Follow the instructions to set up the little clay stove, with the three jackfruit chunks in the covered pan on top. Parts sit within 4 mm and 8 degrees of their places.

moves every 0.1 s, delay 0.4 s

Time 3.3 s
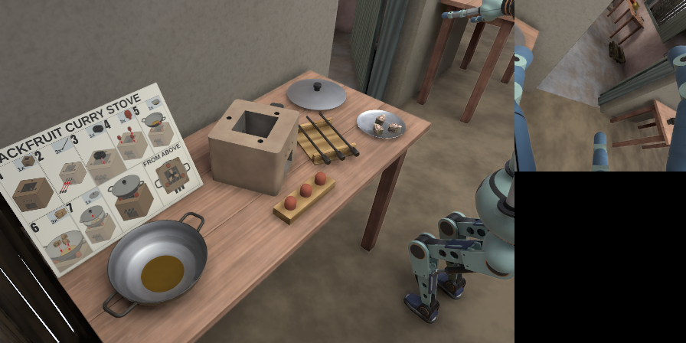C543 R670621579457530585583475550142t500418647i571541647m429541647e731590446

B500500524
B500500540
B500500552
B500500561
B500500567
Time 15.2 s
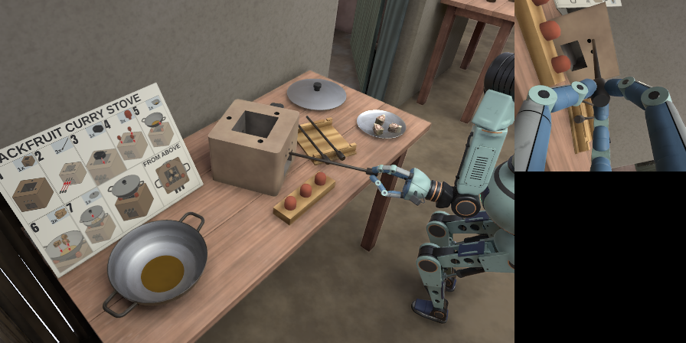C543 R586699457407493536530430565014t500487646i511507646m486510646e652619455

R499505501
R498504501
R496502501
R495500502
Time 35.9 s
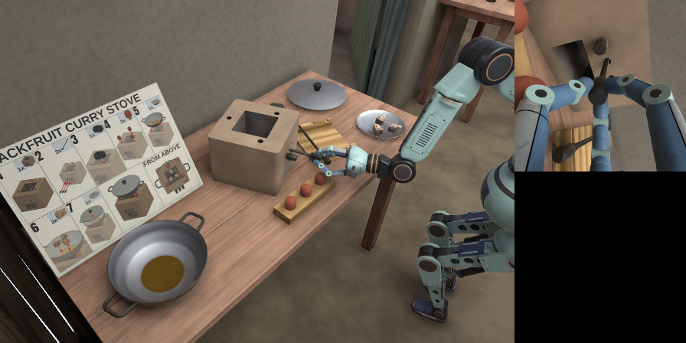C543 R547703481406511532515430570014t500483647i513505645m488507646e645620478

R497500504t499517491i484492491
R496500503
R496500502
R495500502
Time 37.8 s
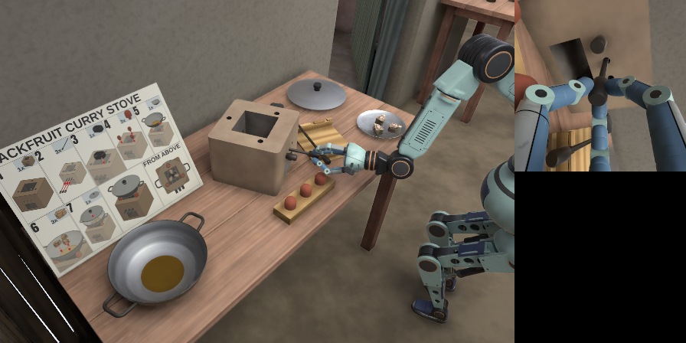C543 R546703483406512530513430570014t500483646i512507645m487506646e645619480

R498498499t499521488i482488489m522484484
R499497500t499523486i479487487m524483481
R500498502t499517491i487492493m517486488
R501498503t499517491
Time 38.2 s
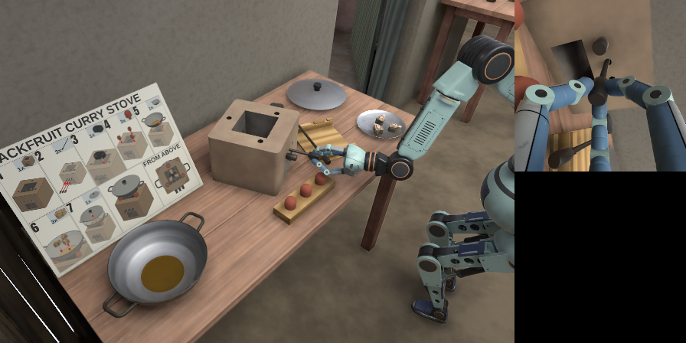C543 R545703482406512531514430570014t500483646i512507645m487506646e645620480

R501500504t499517491
R501502503t499517491
R500503501
R499504500t499520489i485490491m520486486
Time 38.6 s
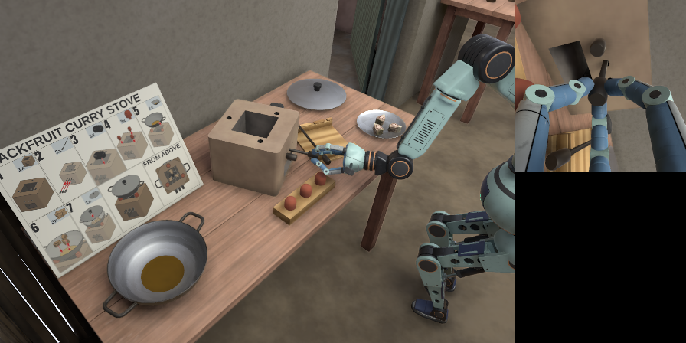C543 R545702482406513531513430570014t500483646i512507645m486506646e645619480

R499502499t499522488i483489490m522485484
R499500499t499524486i480487487m524483481
R497499499t499524486
R496499500t499518490i488492494m517487488
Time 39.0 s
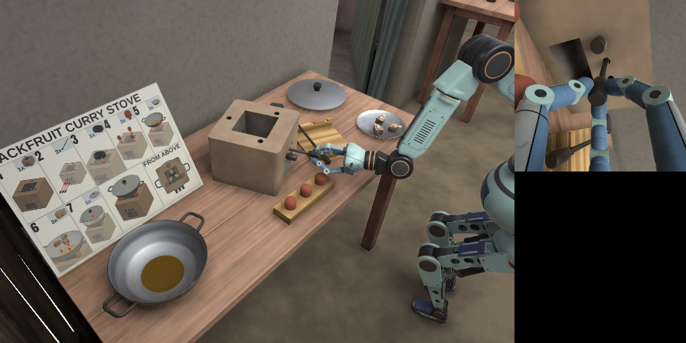C543 R546703483406512530513430570014t500483646i512507645m487506646e645619480

R495500501t499517490
R495501502t499518490
R496501502t499518490
R498500501
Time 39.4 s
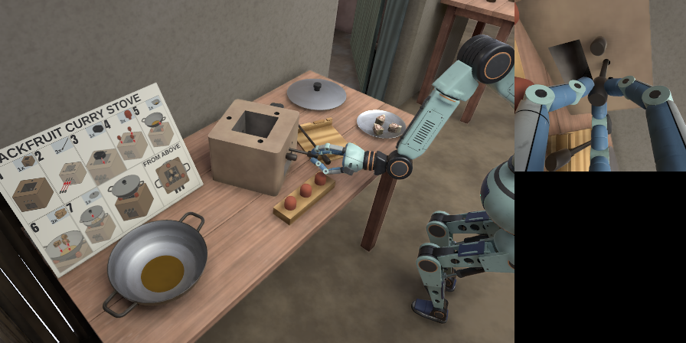C543 R545703483406512531514430570014t500484646i512506645m487506646e645620480

hold
hold
R499501501
R493501503
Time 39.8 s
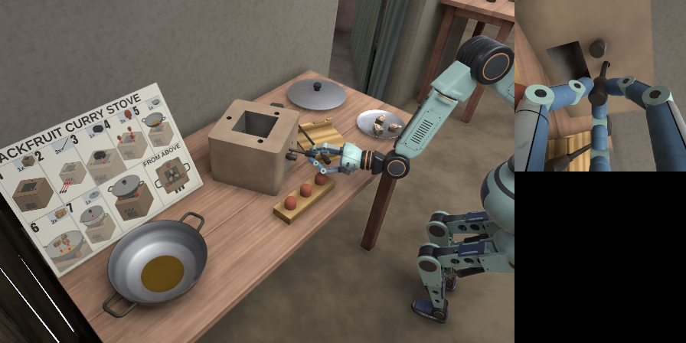C543 R543703483406512531514430570014t500483646i512507645m487506646e644620480

R486500505
R482500506
R480500507
R483500506t499518490i488492494
R488500504t499518490
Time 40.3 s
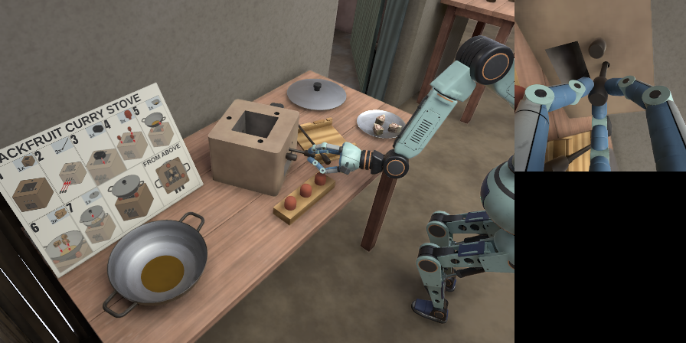C543 R541703484406512531514430570014t500483646i512507645m487506646e643622481

R494500502t499519490i487491493m518486487
R498500501t499518490i488492494m517487488
Rt499518490
Rt499518490
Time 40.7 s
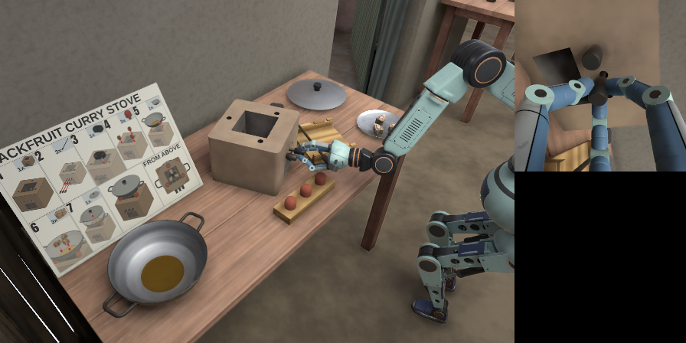C543 R533703487406512531514430570015t500483646i512507645m487506646e641624482

hold
R498500501
R496500501
R496500501
R496500502
R496500502
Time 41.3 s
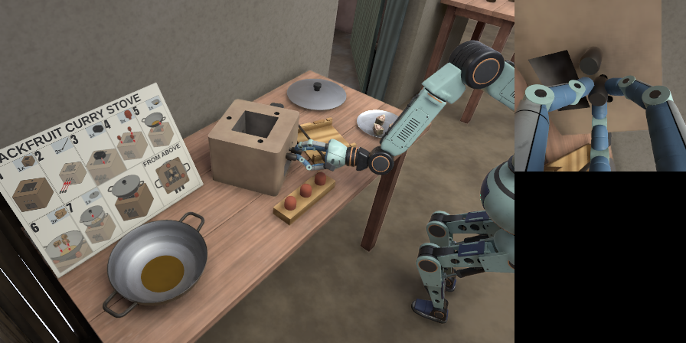C543 R532703487406512531514430570015t500483646i513507645m487506646e641625482

R496500501
R500500500t499521488i485489491m521485485
Rt499521488
Rt499521488
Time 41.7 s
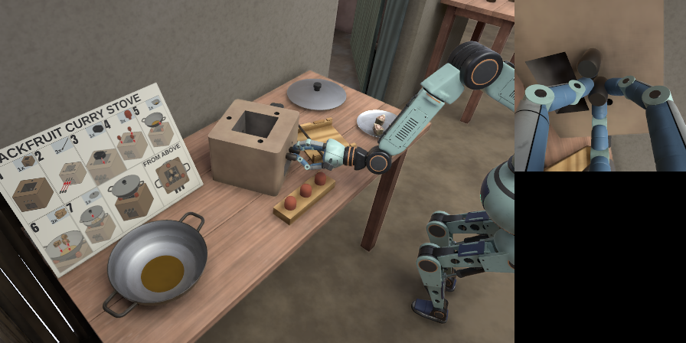C543 R531703488406512531513430570014t500484646i513507645m487506646e640626483

Rt499521488
hold
hold
Rt499513493i490494495m513490492
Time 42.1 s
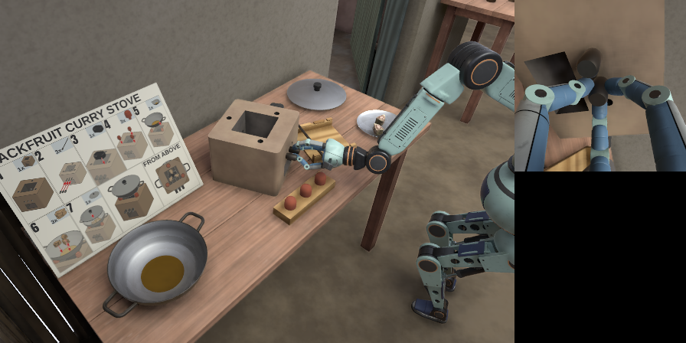C543 R531703488406512531513430570014t500484646i513507645m487507646e640625483

Rt500502499i498499499m502498499
Rt500498500i501501500m499501500
Rt500497500i503502500m497502500
Rt500493500i507504500m493504500
Rt500492500i509505501m492505500
Rt500495500i507504501m494504500
Ri503502501
hold
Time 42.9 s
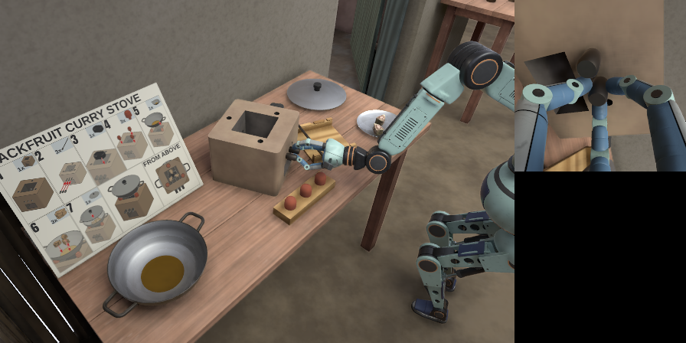C543 R531703488406513531513430570020t500480646i515508646m485508646e641625483

R501500499
R501500498
hold
hold
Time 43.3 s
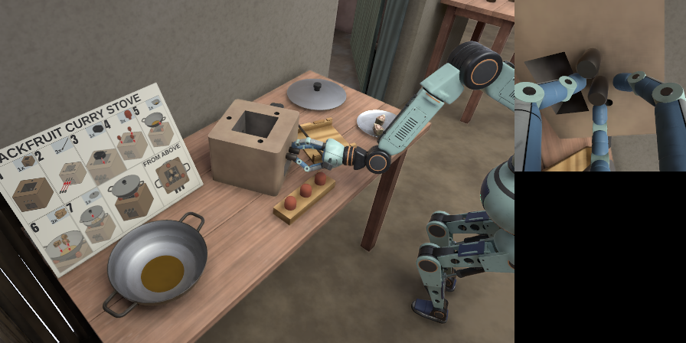C543 R530703488406513531513430570035t500474646i522512647m478512646e641625483

R511501496
R521500493t500504500i497499500m504498500
R519499495497503499500
R512500501495507497500t500501500i497499499m502499500
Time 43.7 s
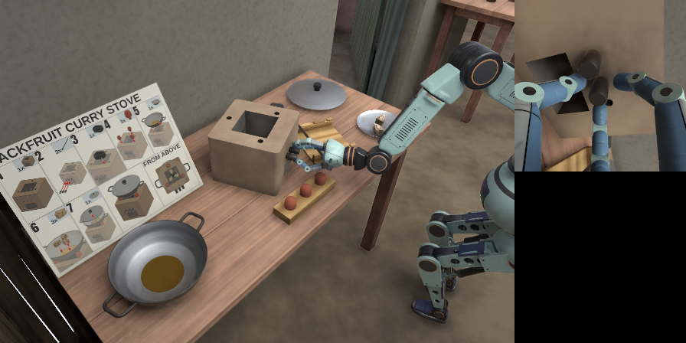C543 R531703487406513531513430570035t500474646i522512647m478512646e641625483

R509502507493510496500t500508497i488493495m510494496
R509501513490513495500t500504499i494497498m505498499
R508501517489515494500t500510496i488493494m512493494
R507502518489515494500t500497502i506503503m496503503
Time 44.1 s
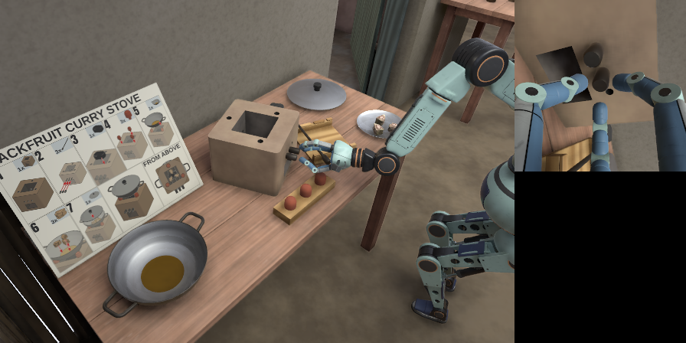C543 R538703486407515533515432572029t500478646i520511647m481511646e643621481

R506503518490514494500m494503503
R505504518490514494500
R504505518489515493500
R504505518489515493500
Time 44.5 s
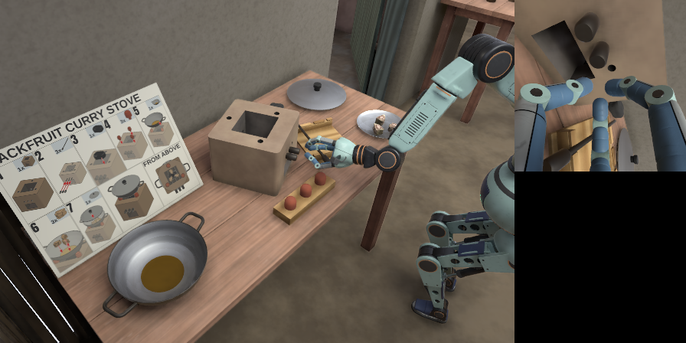C543 R542704492416527548524441577011t500485644i510506643m489506643e646618480

R504505518489514494500
R504505519489514494500
R504504519490515494500
R505504519490515494500
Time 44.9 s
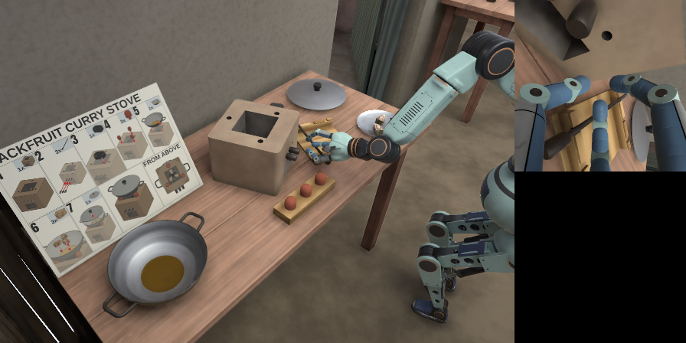C543 R544706500431543559536451579026t500479647i518510647m482510647e646617482

R505504520489515494500
R504504519489514494500
R503505517490513494500
R503506514491512495500
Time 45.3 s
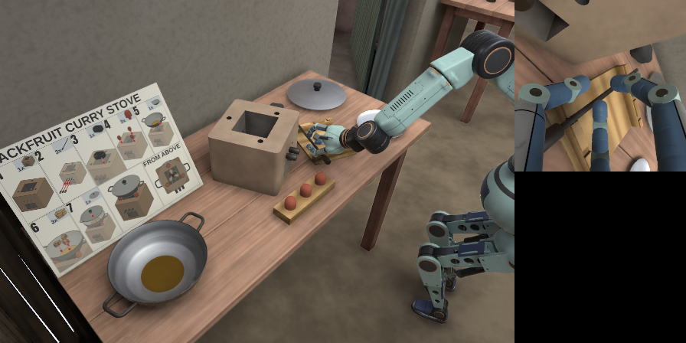C543 R546708509450558564550459576027t500479647i518510647m482510647e645619484

R502508509494509496500
R501507504496506498500
R500505500
hold
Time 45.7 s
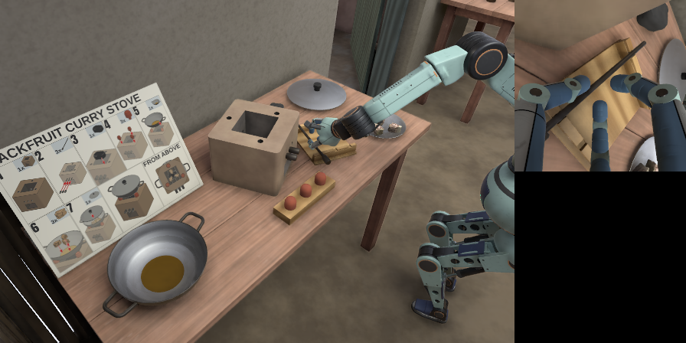C543 R548710516466570563561465571027t500479647i519511647m481510647e643621487

R500500500
hold
hold
R500502501
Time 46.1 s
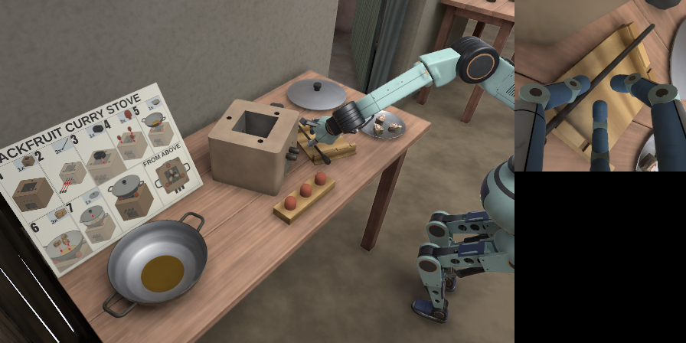C543 R549713519475576561566468568027t500479647i519511647m481510647e641625489

R500504501
R500506501
R500506501
R501505501
R501505500
R500506500
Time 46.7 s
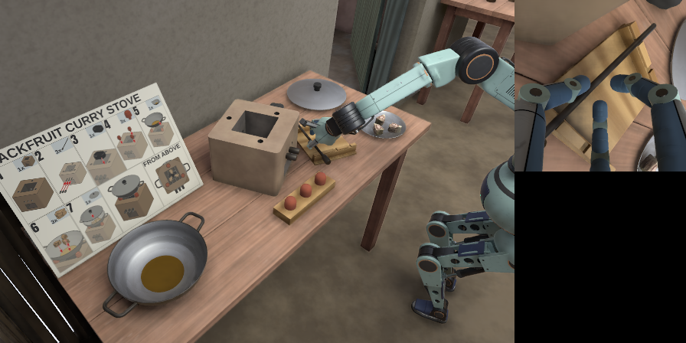C543 R549714519475575561566468568027t500479647i519511647m481510647e641625489

R500506500
R500505500
R500505500
R500506500
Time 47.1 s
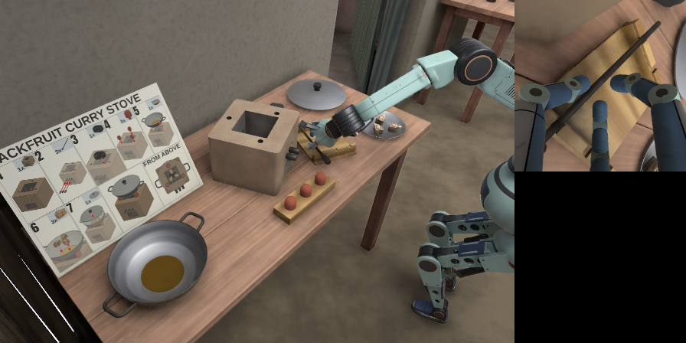C543 R549716519475575561566468568027t500479647i519511647m481510647e640626489

R500505500500501500500
R500505500
R499505500
R500499500
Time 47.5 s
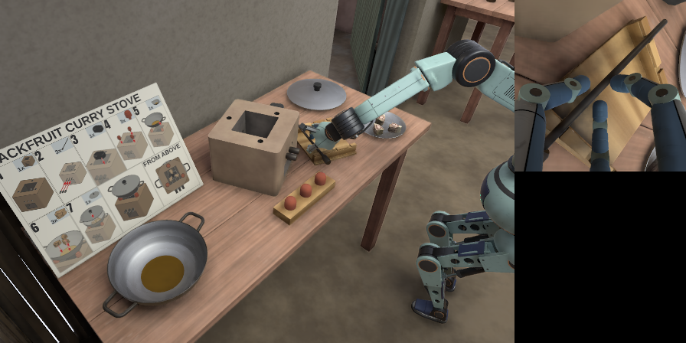C543 R549719519475575561566468568027t500479647i519511647m481510647e639627489

R500499501i498499500
hold
Ri499500500
hold
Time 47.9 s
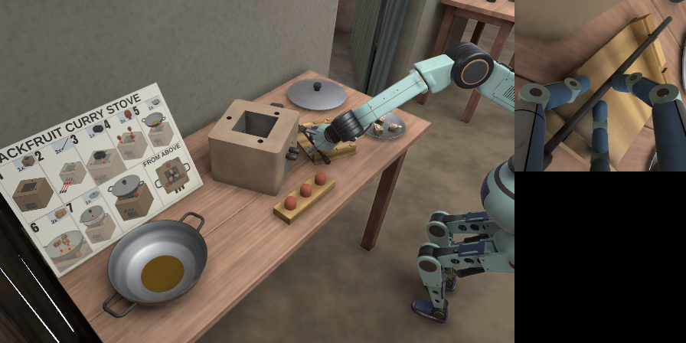C543 R549721519475575561567468567028t500479647i520512647m481510647e639628488

R500500500
Rt500505500m505497500
hold
Rt500505500i499499500m505497500
Rt500505500m505497500
Rt500505500m505497500
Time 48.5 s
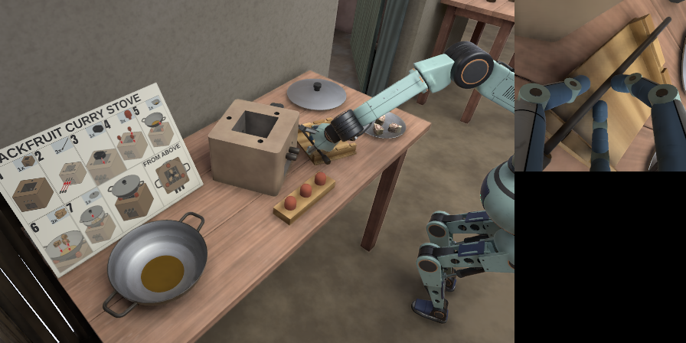C543 R549720519475575561567468567027t500479647i519511647m482510647e639628489

Rt500505500m505497500
Rt500506499m506497499
Rt500500499m506497499
Rt500502499i496498498m503498498
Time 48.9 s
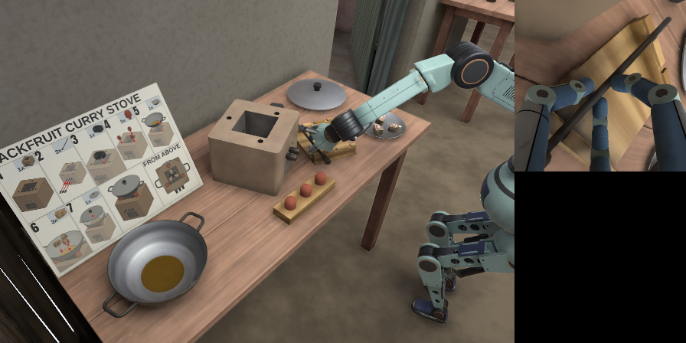C543 R549720519475575561567468567018t500486647i519511647m487507647e639628489

Rt500506497i491495496m507496496
Rt500510495i487493494m510494493
Rt500509496i488494495
Ri489493495
hold
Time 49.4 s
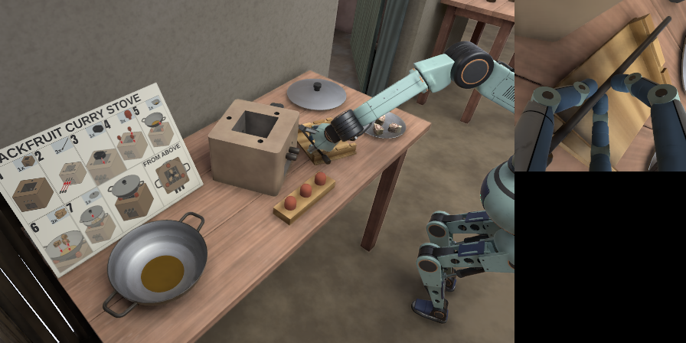C543 R549720519475575561567467567013t500488647i518510647m491505647e639628489

hold
R499493501
R499486502
R499482503i492495496
R499481503
R499481503i496497498m509493494
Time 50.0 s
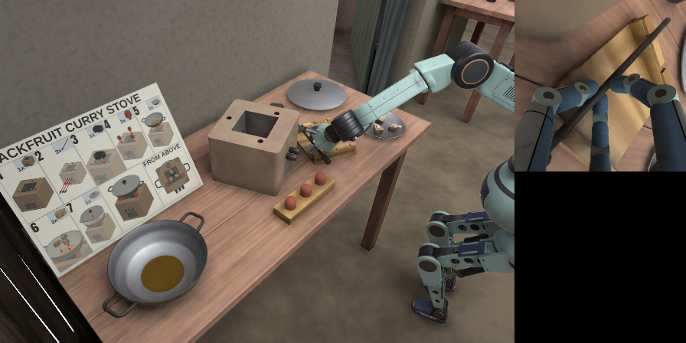C543 R549720519475575561567467567011t500489647i517510646m492505647e639628489

R500481502500499499500
R505485497501495501500
R511489490502491503500
R520491481504489503500i496499499m507492495
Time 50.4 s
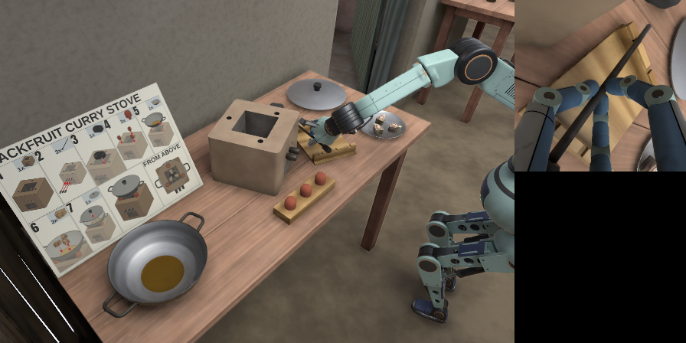C543 R549712520475575561567468567007t500490646i513507645m493505646e641624489

R526493474504487503500
R530493470504486504500
R533492469504485504500
R533492469504484504500
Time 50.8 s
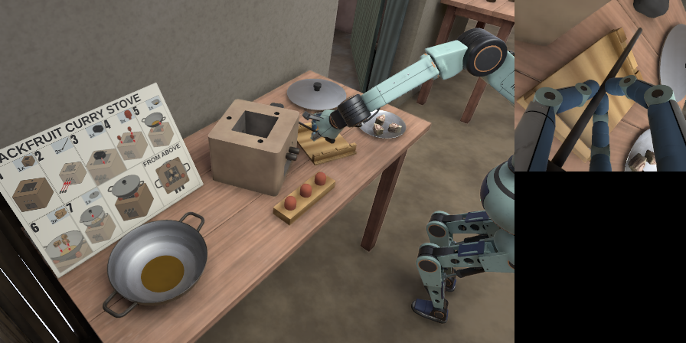C543 R551707519470574560562468571006t500490646i513507645m493504646e646618489

R531492469504484504500
R526493469504484504500
R519493470504483504500t500508496i498498499
R510493471505483505500
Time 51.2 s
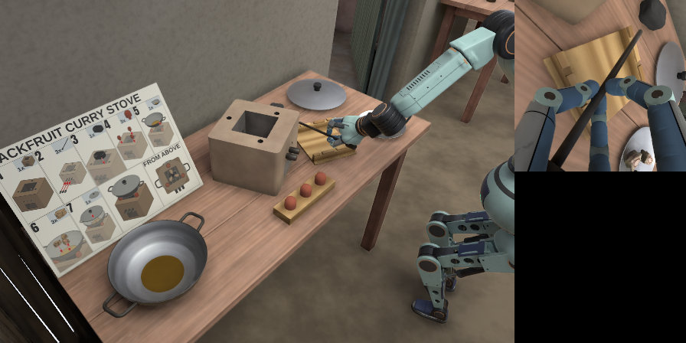C543 R565703504450567555545465582006t500490646i513508645m492502646e661602486

R502493473505484505500
R495494476504484504500
R491495482503486503500
R490497491502490502500t499508496i498497499m509495494
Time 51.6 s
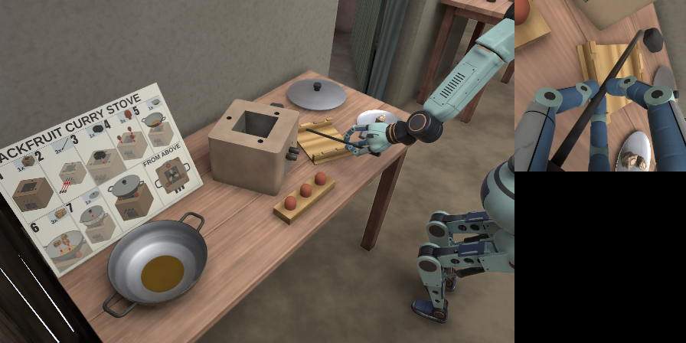C543 R575699491433560544526462589006t500490646i513508645m492502646e669596485

R491499498502494502500
R494499501
R498499501500499500500
hold
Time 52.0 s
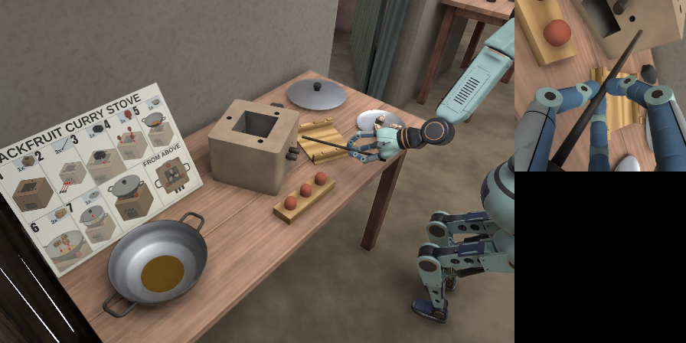C543 R573697481422553533509459590006t500491646i513508645m492502646e670595484

hold
R499505502500499501500
R499509503500498501500
R499507502500498501500
